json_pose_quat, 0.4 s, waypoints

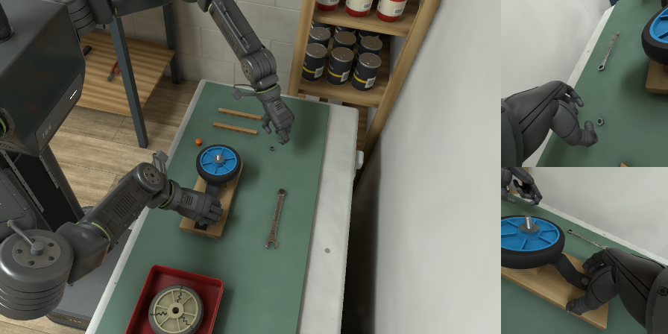R 454 -53 47, 1 37 -93, 100 -1 0, 65, tips 13 1 105, 18 78 105, 4 78 105, -11 79 102, -23 80 90. L 585 194 61, 0 0 -100, -80 60 0, 18, tips 14 -18 90, 14 -61 92, 5 -36 62, -9 -34 56, -18 -33 50. Base. Camera 636 -547 886, -9 60 -79, 98 21 5
{"right": {"position": [0.454, -0.053, 0.047], "rotation": [0.129, -0.699, -0.690, -0.134], "gripper": 0.065, "thumb": [0.013, 0.001, 0.105], "index": [0.018, 0.078, 0.105], "middle": [0.004, 0.078, 0.105], "ring": [-0.011, 0.079, 0.102], "little": [-0.023, 0.080, 0.090]}, "left": {"position": [0.585, 0.194, 0.061], "rotation": [0.000, 0.448, -0.894, 0.003], "gripper": 0.018, "thumb": [0.014, -0.018, 0.090], "index": [0.014, -0.061, 0.092], "middle": [0.005, -0.036, 0.062], "ring": [-0.009, -0.034, 0.056], "little": [-0.018, -0.033, 0.050]}, "base": [0.000, 0.000, 0.000]}

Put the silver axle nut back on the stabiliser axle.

{"right": {"position": [0.453, -0.053, 0.041], "rotation": [0.140, -0.700, -0.688, -0.129], "gripper": 0.066, "thumb": [0.013, 0.000, 0.104], "ring": [-0.014, 0.080, 0.102]}, "left": {"position": [0.585, 0.193, 0.030], "rotation": [-0.002, 0.454, -0.891, -0.001], "thumb": [0.014, -0.018, 0.091], "index": [0.013, -0.061, 0.092], "middle": [0.005, -0.037, 0.062], "ring": [-0.009, -0.033, 0.056], "little": [-0.018, -0.033, 0.049]}}
